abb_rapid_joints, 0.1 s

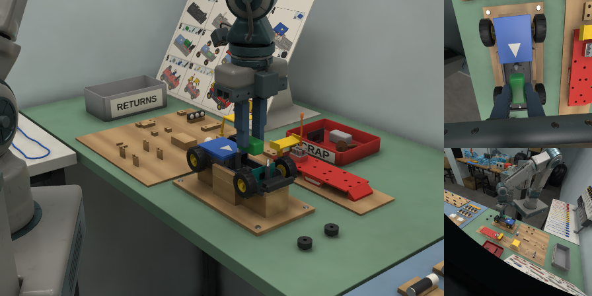R joints 26 29 -64 119 33 53 39, 143 -403 113, 0 1 -100, 53 -85 -1, 21. Torso joints 433. Base. Camera -752 -261 476, 92 -10 -39, -11 -99 -1
MoveAbsJ [26.3,28.6,-64.3,119.0,32.6,53.1,39.3], vmax, fine, tool0;
g_MoveTo 20.8;
Set_torso [433.1];
Set_base [0.0,0.0,0.0];

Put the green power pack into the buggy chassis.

MoveAbsJ [27.2,29.3,-63.4,119.6,33.5,51.9,38.4], vmax, fine, tool0;
g_MoveTo 0.0;
Set_base [-0.1,-0.1,0.0];
